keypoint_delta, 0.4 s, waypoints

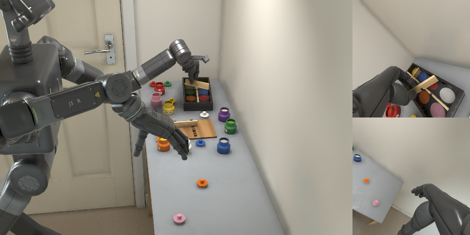R -46 691 939, 0 100 0, 100 0 7, 96, tips 15 -12 123, 21 106 124, 4 106 125, -13 107 122, -28 104 102. L 64 923 1770, 1 100 8, -37 8 -93, 1, tips 15 -39 124, 24 -55 126, 6 -55 125, -10 -43 56, -22 -42 51. Base. Camera 1030, 0 53 85, 100 1 0

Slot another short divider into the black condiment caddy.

R500500500 L505504529499499504486499498t502487495i498507497m499505498r500501500l500500500 B500500500
